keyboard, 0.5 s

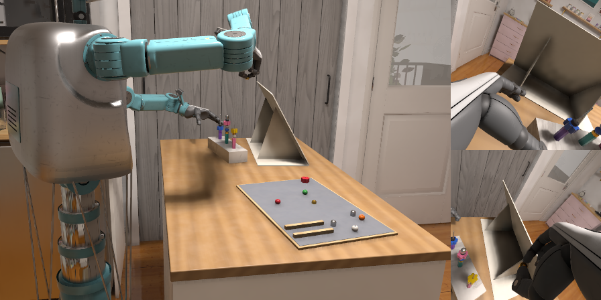R 81 150 1481, -13 99 11, 68 1 73, 2, tips 18 34 106, 18 57 108, 7 44 67. L -56 369 1757, 48 37 -79, -82 -12 -55, 96, tips 15 12 123, 21 -106 124, 4 -106 125. Base. Camera 463, 0 27 96, 100 -2 0

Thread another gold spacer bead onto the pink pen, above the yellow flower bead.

R> a21 f109 w32 q9 x2 middle 0 0 1
